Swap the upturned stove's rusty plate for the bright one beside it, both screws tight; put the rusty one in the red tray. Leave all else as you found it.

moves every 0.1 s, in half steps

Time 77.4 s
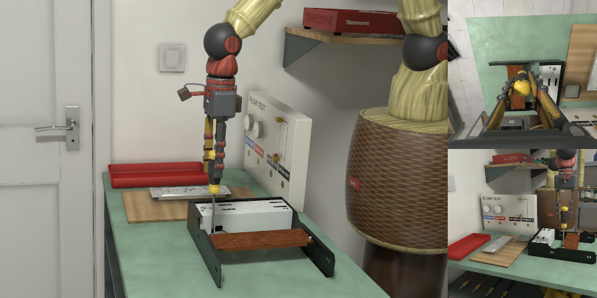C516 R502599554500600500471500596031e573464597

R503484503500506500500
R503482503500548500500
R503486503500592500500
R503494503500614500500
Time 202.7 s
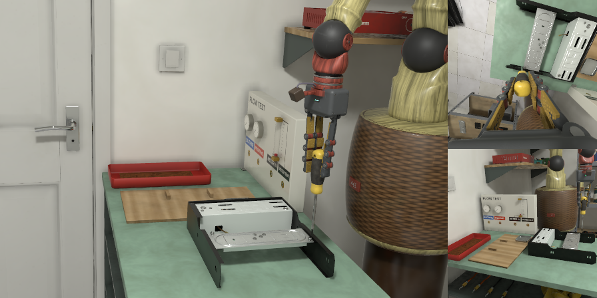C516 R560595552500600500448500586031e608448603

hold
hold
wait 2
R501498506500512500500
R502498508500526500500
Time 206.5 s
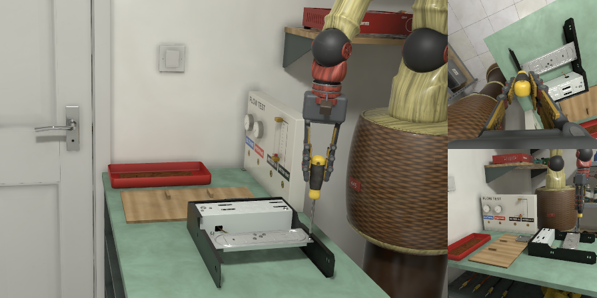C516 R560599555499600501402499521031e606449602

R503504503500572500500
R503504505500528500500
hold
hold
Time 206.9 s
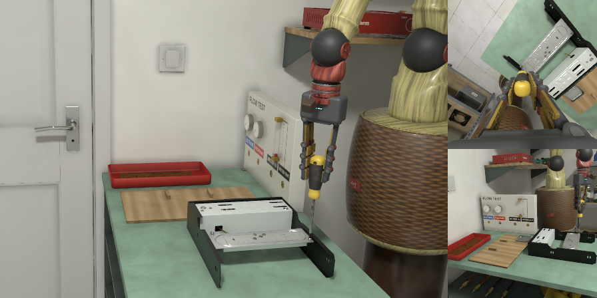C516 R560599555500600501414499551031e606449602

R503494503
R503484503500490500500
R503484503500450500500
R503490503500408500500
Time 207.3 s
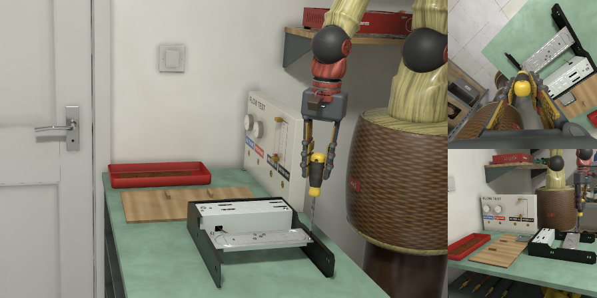C516 R560598555499600501404499529031e607448603

R503494503500386500500
R500494502500382500500
R501496504500382500500
R501496504500382500500
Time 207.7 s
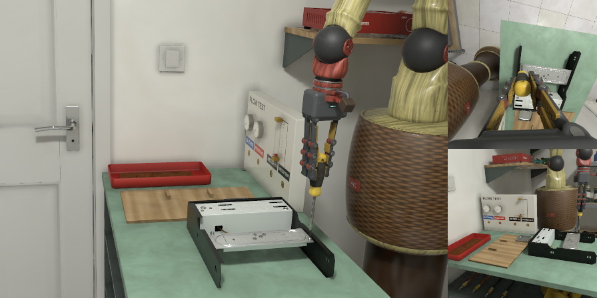C516 R560598555498600501415499447031e607447603

R500496502500380498500
R502496501500380498500
R503496503500380500500
R501496504500382500500
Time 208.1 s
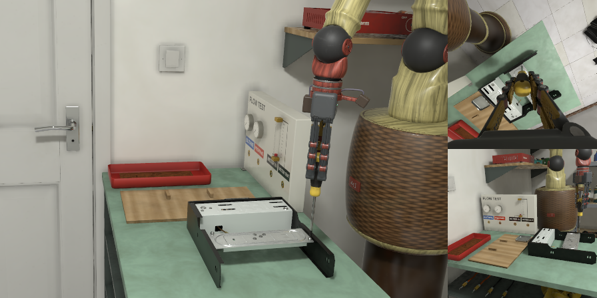C516 R560598555499600499486499401031e607447604

R501496504500382500500
R501498504500380500500
R501498504500380500500
R503496503500380500500
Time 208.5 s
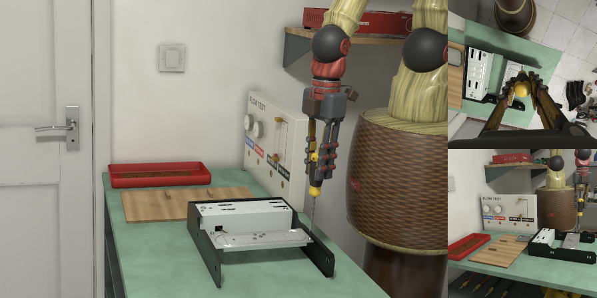C516 R560598555500600499567499426031e607447604

R503496503500380500500
R501496504500380500500
R500496502500380500500
R500496502500380500500
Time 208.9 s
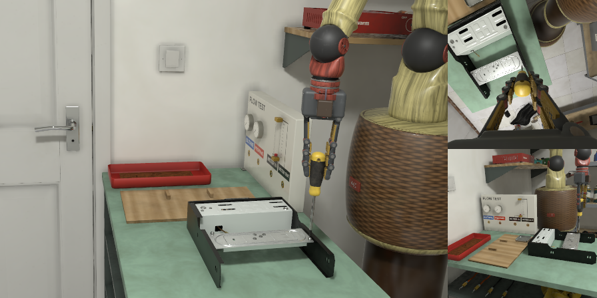C516 R560598555501600499600499504031e606447604

R502498501500380500500
R502498501500382500500
R500496502500382500500
R501496504500388500500
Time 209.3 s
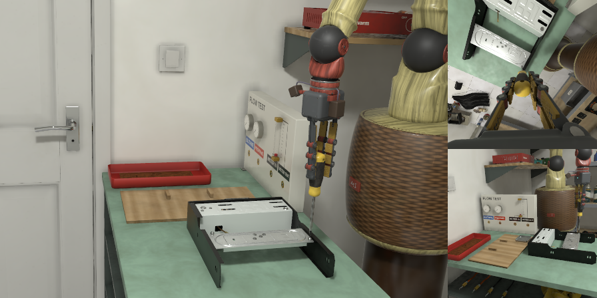C516 R559598555501600500562499578031e606448603

R501506504500428500500
R503516503498480500500
R502512501498544500500
R503506503500592500500
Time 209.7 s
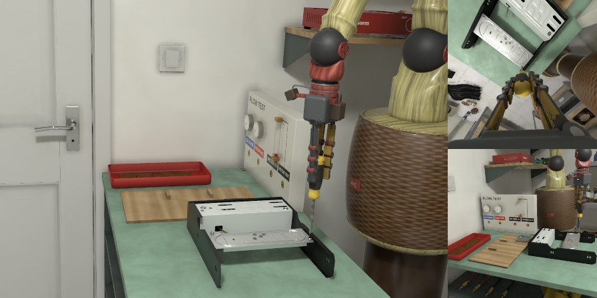C516 R560599555501600500563500578031e605448602

R503506503500616500500
R503506503500622500500
R501506504498622500500
R501506506498622500500
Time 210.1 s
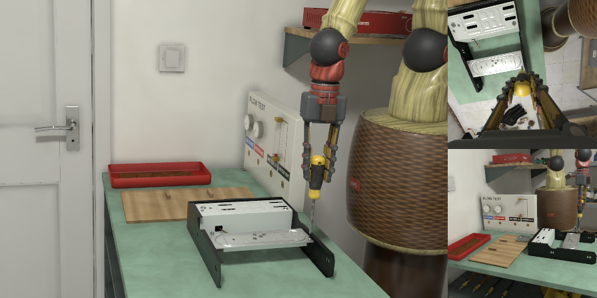C516 R559600555501600499600499503031e605448602

R503506505498622500500
R503506503498622500500
R503506503500622500500
R503506503500620500500
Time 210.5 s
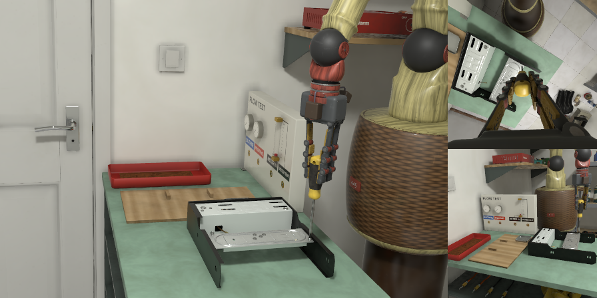C516 R559600555500600499566499425031e605448602

R503506503499620502500
R503506503499622502500
R503506503499622502500
R503506503498622500500
